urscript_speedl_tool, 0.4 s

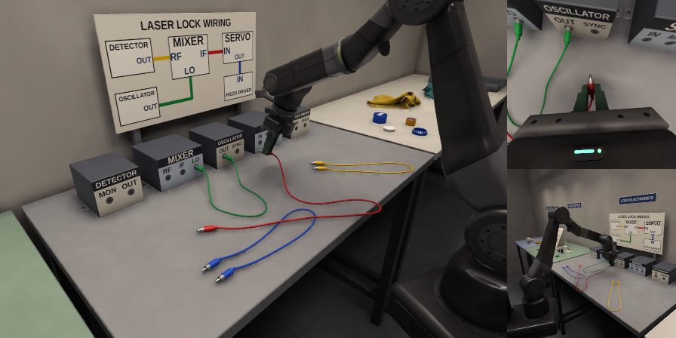R 43 387 916, -30 94 16, 50 1 86, 12. Base. Camera 462, 0 44 90, 100 0 0

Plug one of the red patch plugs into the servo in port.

speedl(in_tool([0.038, 0.208, 0.045, -0.16, 0.01, 0.45]), a=5)
rq_move(255)
set_base([0.000, 0.000, 0.000])
